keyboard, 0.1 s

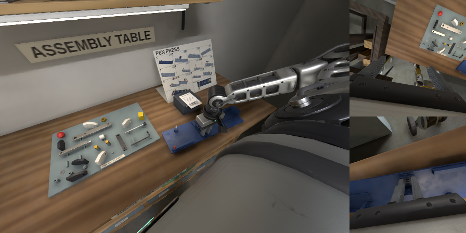R 144 459 316, 0 100 0, -88 1 -47, 19. L -530 95 9, 0 100 0, 79 0 62, 110. Base. Head -38 48. Camera 1345, 0 74 67, 100 0 0

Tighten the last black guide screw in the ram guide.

R> q12
